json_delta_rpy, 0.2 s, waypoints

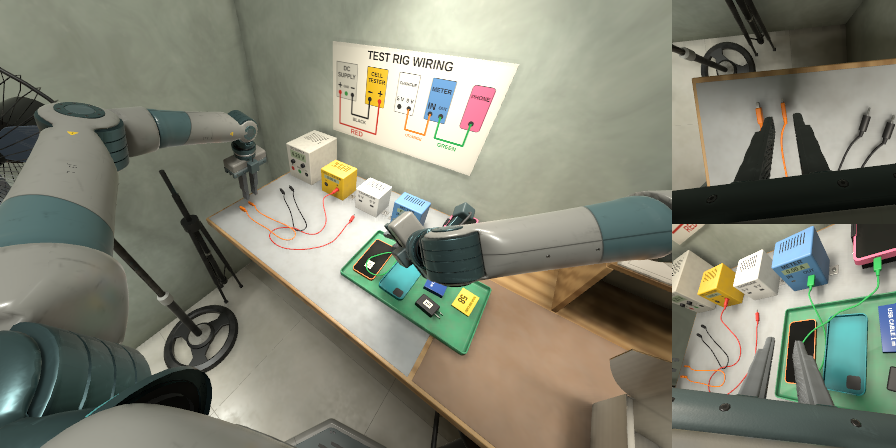R 558 61 1007, 65 35 -67, -22 -76 -61, 26. L 670 598 915, 4 20 -98, 97 -23 -1, 26. Base. Head 23 44. Camera 132 35 1447, 66 28 -69, 39 -92 0

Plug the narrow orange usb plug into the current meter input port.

{"right": {"position": {"x": -15.1, "y": 20.3, "z": 11.2}, "rotation": {"roll": 7.0, "pitch": -1.3, "yaw": -0.1}}, "left": {"position": {"x": 0.2, "y": -0.3, "z": 0.0}, "rotation": {"roll": 0.1, "pitch": -0.3, "yaw": 0.1}}, "base": {"forward": 0.0, "left": -0.1, "turn_left": 0.0}}
